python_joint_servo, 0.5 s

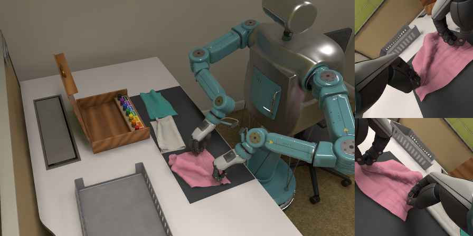R joints 89 -2 -95 85 -142 80 -90, 531 106 40, 0 4 -100, 100 7 1, 6, tips 15 36 125, 21 56 125, 4 59 125. L joints 83 64 -88 120 40 -59 66, 524 256 41, 1 -3 -100, -100 7 -1, 0, tips 14 -37 123, 21 -48 125, 4 -48 124. Torso joints 198. Base. Camera 1027 835 955, -35 -67 -65, -90 42 5
right.servo_j([1.549, -0.039, -1.659, 1.483, -2.473, 1.402, -1.564])
right.gripper.move(0.006)
right.move_thumb(0.015, 0.036, 0.125)
right.move_index(0.021, 0.056, 0.125)
right.move_middle(0.004, 0.059, 0.125)
left.servo_j([1.444, 1.122, -1.544, 2.100, 0.699, -1.030, 1.157])
left.gripper.move(0.000)
left.move_thumb(0.014, -0.037, 0.123)
left.move_index(0.021, -0.048, 0.125)
left.move_middle(0.004, -0.048, 0.124)
torso.move(0.198)
base.move(0.000, 0.000, 0.000)

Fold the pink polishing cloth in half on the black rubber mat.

right.servo_j([1.551, -0.039, -1.662, 1.481, -2.467, 1.393, -1.583])
right.gripper.move(0.056)
right.move_thumb(0.015, 0.011, 0.124)
right.move_index(0.021, 0.082, 0.125)
right.move_middle(0.004, 0.082, 0.125)
left.move_thumb(0.016, -0.041, 0.122)
left.move_index(0.020, -0.045, 0.124)
